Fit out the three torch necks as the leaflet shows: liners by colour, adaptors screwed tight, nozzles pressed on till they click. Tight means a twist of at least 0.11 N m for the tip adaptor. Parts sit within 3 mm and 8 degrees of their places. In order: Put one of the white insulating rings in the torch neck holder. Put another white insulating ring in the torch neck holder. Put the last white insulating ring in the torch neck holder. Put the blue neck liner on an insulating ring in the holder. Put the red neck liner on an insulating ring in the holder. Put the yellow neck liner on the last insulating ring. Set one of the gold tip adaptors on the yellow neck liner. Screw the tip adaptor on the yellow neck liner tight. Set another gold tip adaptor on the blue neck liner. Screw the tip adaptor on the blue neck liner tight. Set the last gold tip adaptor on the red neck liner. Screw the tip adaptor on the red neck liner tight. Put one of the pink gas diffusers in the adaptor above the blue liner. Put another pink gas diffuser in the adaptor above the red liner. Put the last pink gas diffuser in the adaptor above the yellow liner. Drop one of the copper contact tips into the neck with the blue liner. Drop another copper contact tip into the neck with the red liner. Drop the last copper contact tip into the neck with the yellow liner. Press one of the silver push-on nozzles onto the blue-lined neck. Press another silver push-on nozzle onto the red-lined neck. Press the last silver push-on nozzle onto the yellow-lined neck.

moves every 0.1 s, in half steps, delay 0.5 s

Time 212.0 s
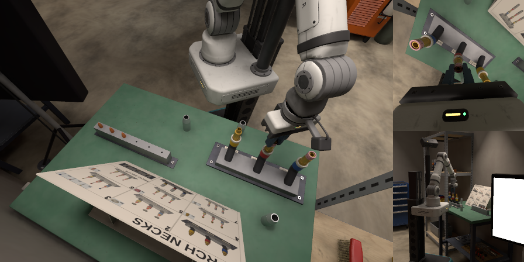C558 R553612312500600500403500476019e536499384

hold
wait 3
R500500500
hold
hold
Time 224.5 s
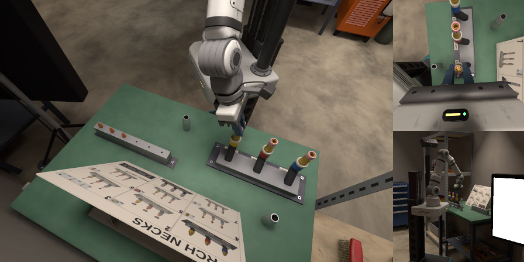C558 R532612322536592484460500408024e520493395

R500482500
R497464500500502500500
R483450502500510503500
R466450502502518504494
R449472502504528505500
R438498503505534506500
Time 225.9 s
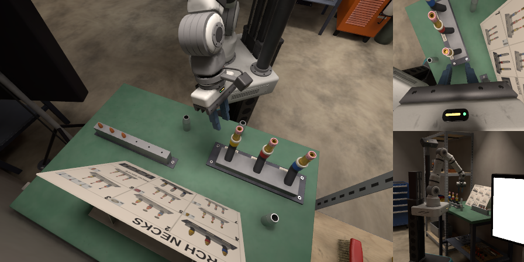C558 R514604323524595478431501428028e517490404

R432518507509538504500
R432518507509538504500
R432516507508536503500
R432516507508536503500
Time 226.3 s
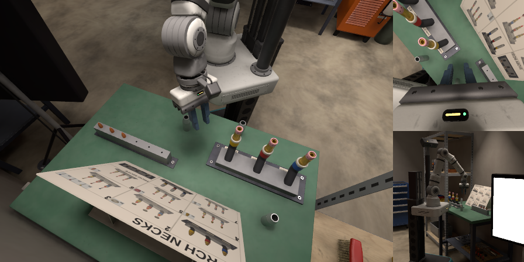C558 R500608324514596477414500449026e514491403

R434516508508538503500
R434516508508538503500
R436516509509538502500
R436516509508536499500
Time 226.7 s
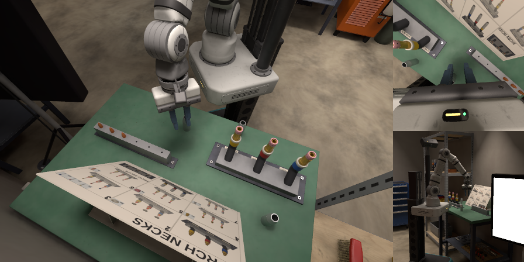C558 R486611326506598480404501474026e510492399

R434518508508536499500
R434518508507536500500
R436516509507538500500
R437516508508538499500
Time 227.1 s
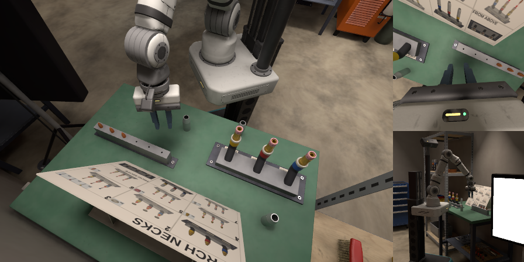C558 R473615328500599484400500500026e504495396

R436516509508538499500
R437518508507538498500
R437520508507536498500
R438522509508534496500
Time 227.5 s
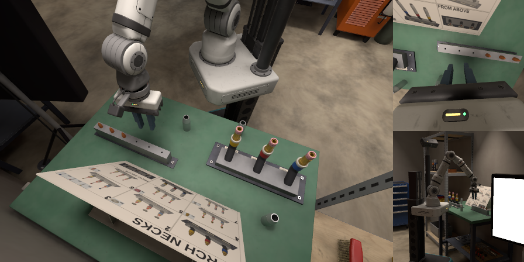C558 R459618329498599490403501526026e497499391

R452526507505528496500
R469524504504520498500
R486516502
hold
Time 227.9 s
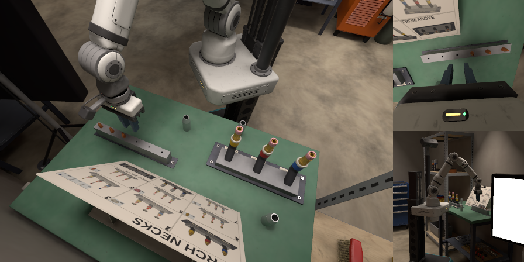C558 R446622331498600496414501551026e489504387

hold
hold
hold
R500500500500502500500
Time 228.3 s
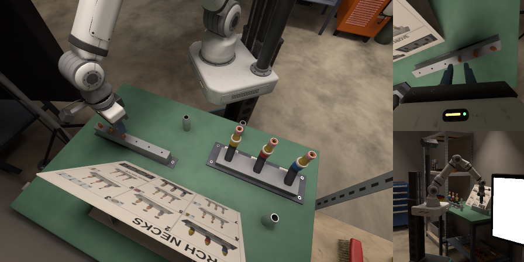C558 R437626333500600500425500566026e483508384

hold
hold
R502510501
R503522502
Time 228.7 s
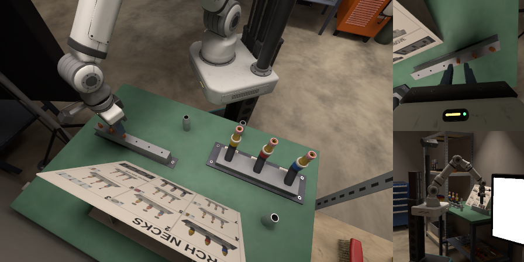C558 R437627332500600500425500566026e483508384

R502536501
R502540501
R500536500
R500526500
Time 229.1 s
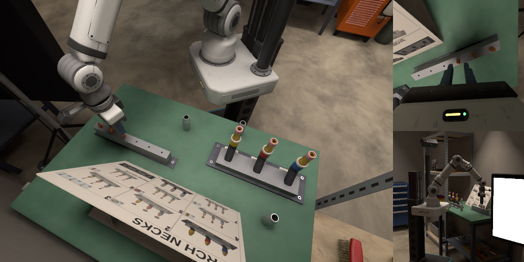C558 R437628333500600500425500566026e483508384

R500514500
hold
hold
R500498500500500500474
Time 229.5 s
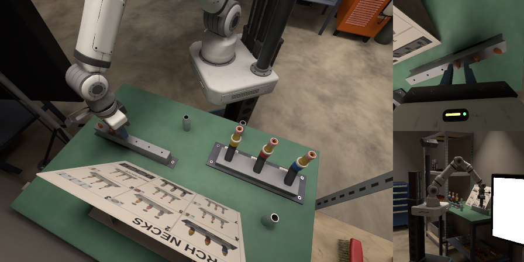C558 R437635333500600500425500566026e480512381

hold
hold
hold
hold
hold
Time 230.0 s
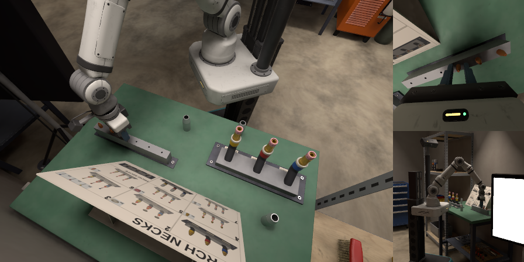C558 R437637333500600500425500566026e480513381

hold
hold
R502482501
R504464501500498500500
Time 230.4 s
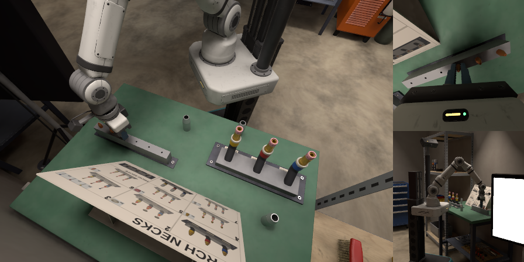C558 R437637333500600500425500566011e480512381

R526444495500494500500
R551436488500488500500
R578444483500482500500
R596456479500478500500
R604466478500476500500
R607468477500476500500
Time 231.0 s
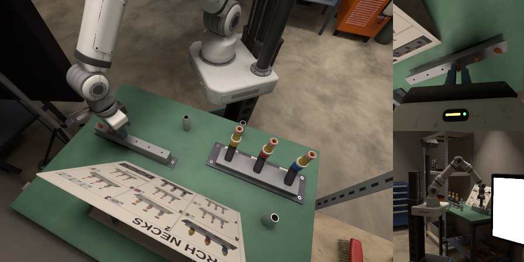C558 R439631332500600500424500565011e483509383

R607470477500476497500
R607470477500476497500
R605468476500476497500
R607468477500476500500
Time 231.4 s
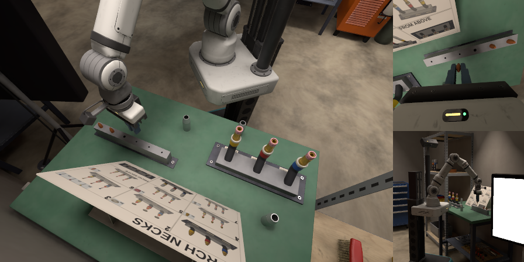C558 R457621328499600500415499553011e495502386

R605468476500476500500
R605470476500476500500
R604470478501476498500
R607470477500476497500
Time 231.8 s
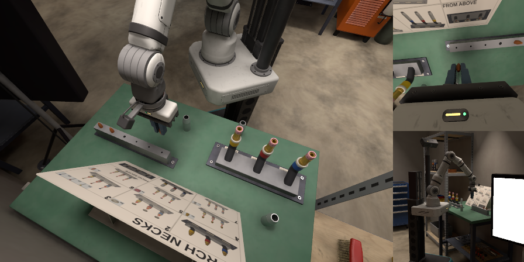C558 R479615323500600500407500538011e507497389

R607470477500478497500
R607472477498478499500
R607474477500476500500
R608478476500474500500
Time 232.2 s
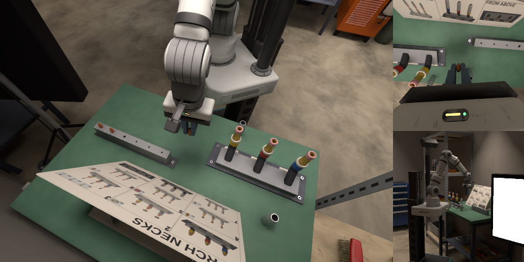C558 R501608319499600500402499521011e516495391

R608482476501476498500
R608486476500476497500
R608490478500476497500
R610492477500474500500
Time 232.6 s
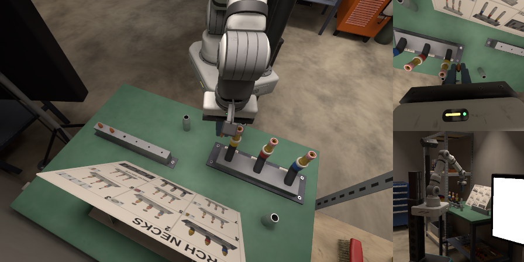C558 R523603314499600500400499505011e524494391

R610496477500474500500
R608498476500476500500
R603500479500478497500
R594504481500480497500
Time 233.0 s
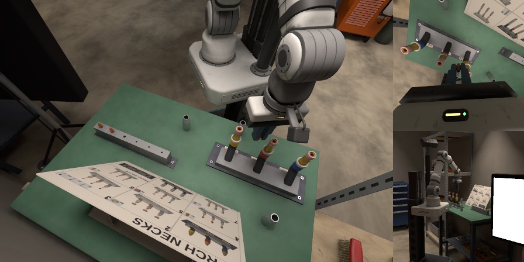C558 R545599309500600500401500487011e532496388

R565514486501484498500
R536522492500490500500
R512518497
hold
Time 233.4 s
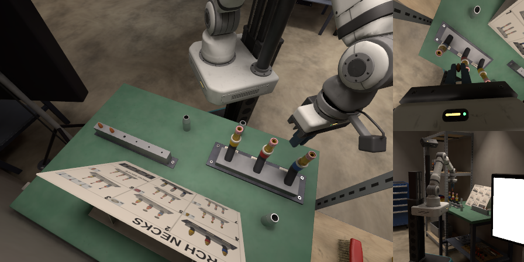C558 R567599304500600500405500470011e541501382

hold
hold
hold
hold
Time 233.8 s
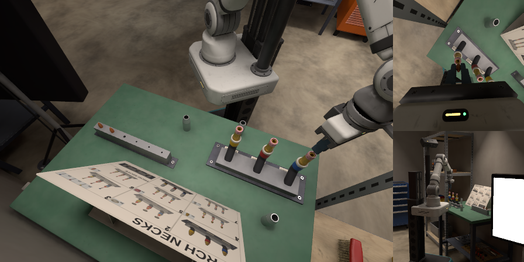C558 R576602301500600500407500463011e546504378

hold
R500502500
R500506500
R500510500
R500512500
R500512500
R500512500
R500512500
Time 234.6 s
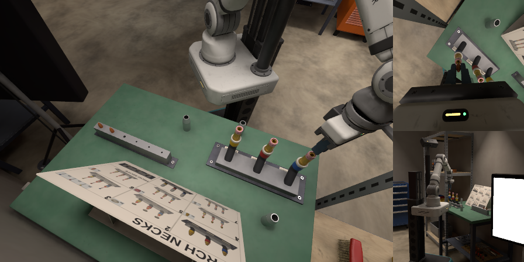C558 R576602301500600500407500463011e546504378

R500510500
R500510500
R500510500
R500510500
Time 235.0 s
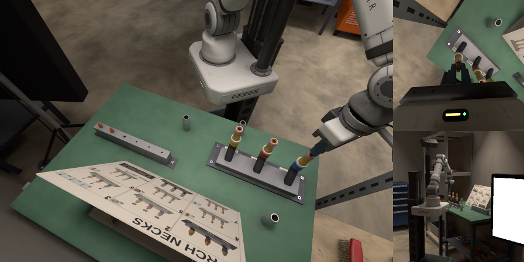C558 R576605301500600500407500463011e546505377

hold
hold
hold
R500498500500500500513
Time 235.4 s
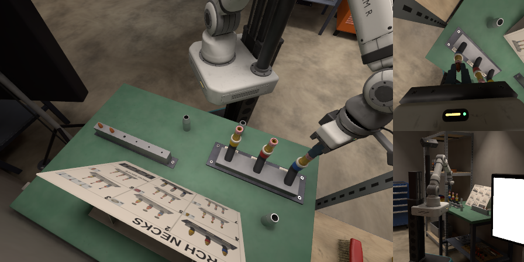C558 R576607301500600500407500463011e547505376

hold
hold
hold
hold
hold
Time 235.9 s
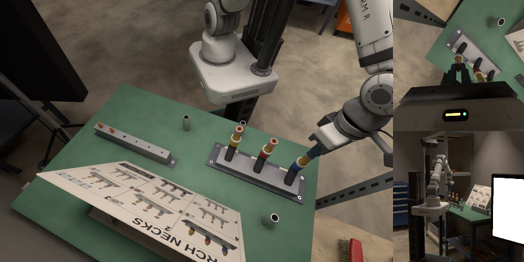C558 R576608301500600500407500463011e547506376

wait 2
R500482500
R496464502
R479444504500504500500
R457442511500510500500
R426462515500518500500
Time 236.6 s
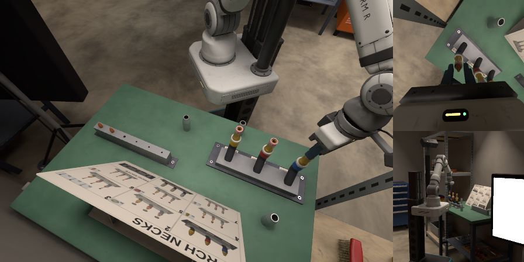C558 R576608301500600500407500463024e547506376

R403488523500522500500
R392506524500524500500
R389510525500524500500
R389512525500526500500
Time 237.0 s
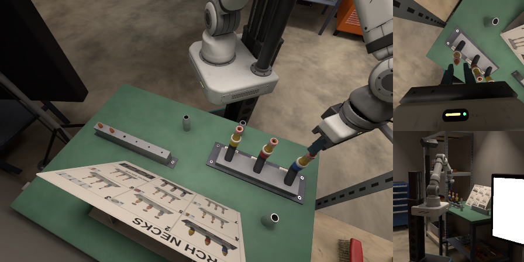C558 R572599302500600500406500466024e543502381

R389512525502526501500
R391512526502524501500
R391512526499524502500
R391514526499524502500
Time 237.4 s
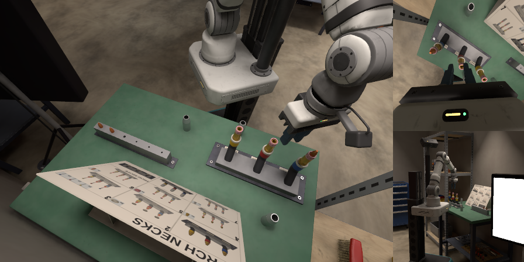C558 R551598307501600500402500482024e534497387

R389516525502524501500
R390518523502524501500
R392522524502524501500
R394524526499524502500
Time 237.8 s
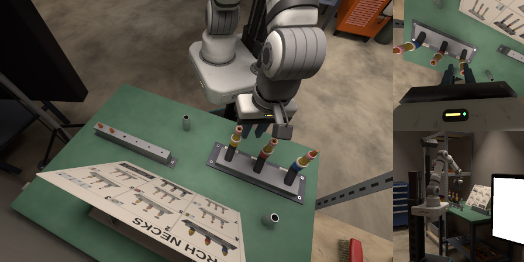C558 R529601313501600500400501499024e526494391

R392524524499524502500
R392524524499524502500
R391526526502524501500
R392526524502524501500
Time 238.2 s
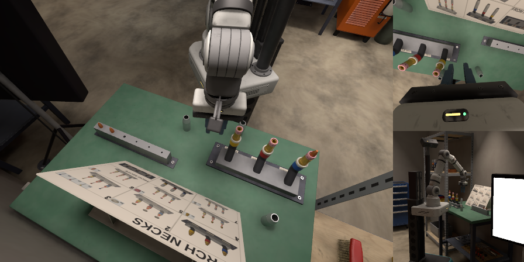C558 R507605318501600500401501517024e518494393

R392526524502524501500
R394524526499524502500
R392524524499524502500
R392526524502524501500
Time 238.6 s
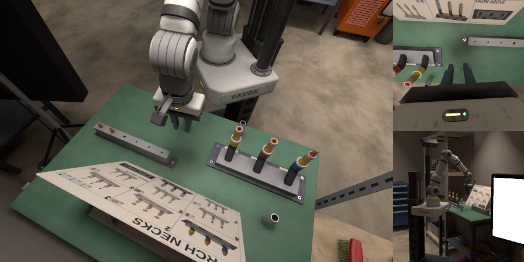C558 R485610324501600500406501534024e510495392

R392526524502524501500
R394526526499526502500
R394524526499524502500
R398526524502522501500
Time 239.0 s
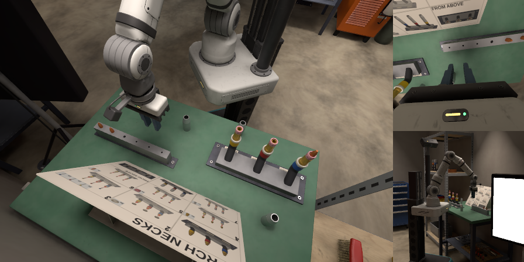C558 R463615329501600499413501549024e499499390

R410528520502520501500
R436530515499516502500
R463526510499510502500
R485516504
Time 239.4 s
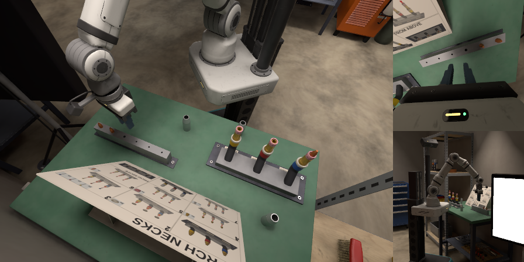C558 R441620334501600499423501564024e487504388

hold
hold
hold
R500500500
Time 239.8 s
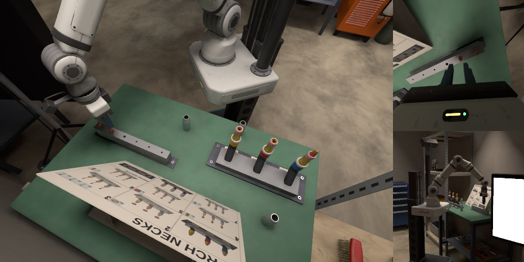C558 R426626338501600500431501572024e478510387

hold
hold
R500510500
R502522501
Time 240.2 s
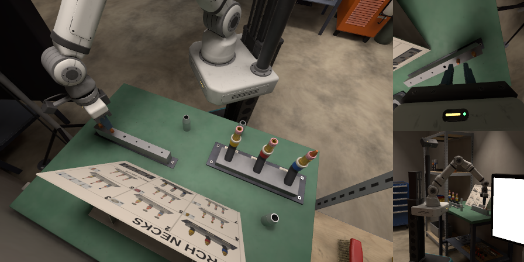C558 R426627338500600500431500572024e477510387

R502536501
R500542500
R500538500
R502528501
R502514501
hold
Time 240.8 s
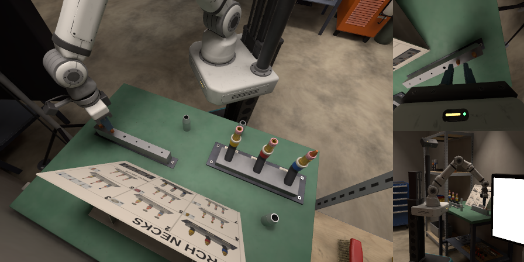C558 R426630338500600500431500572024e476512385

hold
R500498500500500500476
hold
hold
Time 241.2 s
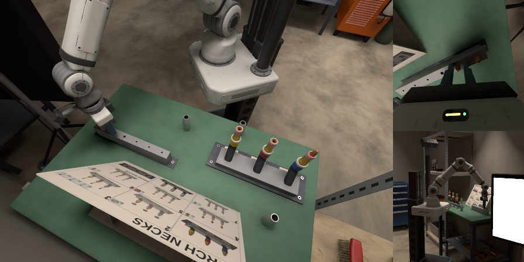C558 R426637338500600500431500572024e474515383

hold
hold
hold
R500482500
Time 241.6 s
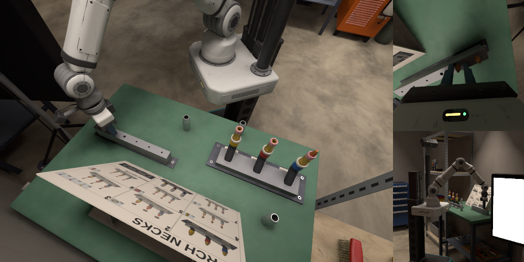C558 R426637338500600500431500572016e474515383

R504464498
R526444495500494500500
R552436491500488500500
R579442484500482500500
R594456481500478500500
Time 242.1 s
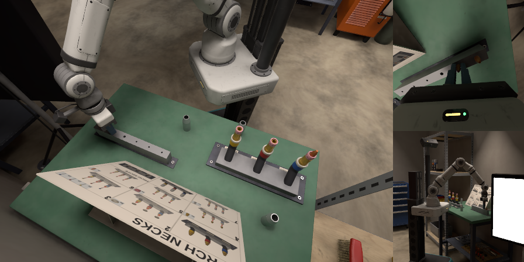C558 R426636338500600500431500572011e474514384

R604466478501476498500
R606466479501474498500
R606466479500474500500
R607468480500474500500
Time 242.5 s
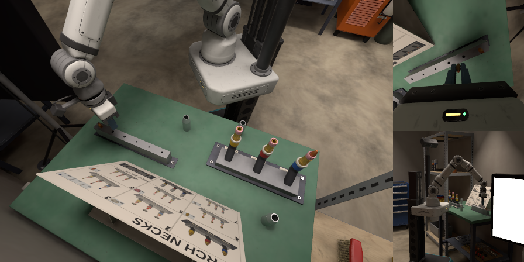C558 R435624336500600500426500567011e483506387

R607470480501476498500
R604468480500476497500
R604468480500476497500
R606468479498474499500
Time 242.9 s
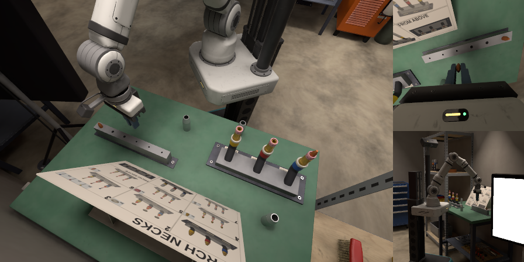C558 R457618331499600500415499553011e496500390

R607468477500476500500
R606468479501476498500
R606468479501476498500
R606470479500474497500
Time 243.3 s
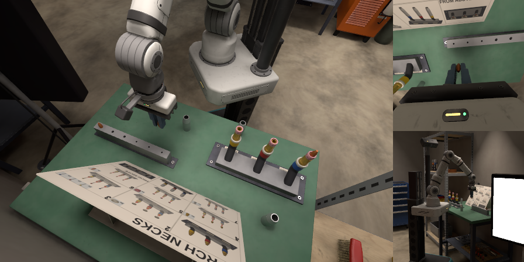C558 R478611327500600500407500537011e507495393

R606470479498474499500
R607472480500476500500
R608478478500476500500
R608486478501474498500
